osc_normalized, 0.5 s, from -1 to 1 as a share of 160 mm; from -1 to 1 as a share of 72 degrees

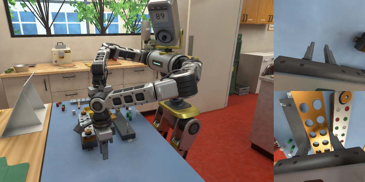R 459 46 137, -1 0 -100, 99 10 -1, 58. L 517 320 72, 0 0 -100, 0 -100 0, 30. Base. Camera 629 908 513, -37 -87 -31, -92 40 -1

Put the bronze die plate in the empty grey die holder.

[-0.014, 0.251, -0.037, 0.000, -0.003, -0.104, 0.14, -0.003, -0.001, -0.002, 0.000, 0.000, 0.000, 0.46, 0.000, 0.000, 0.000]
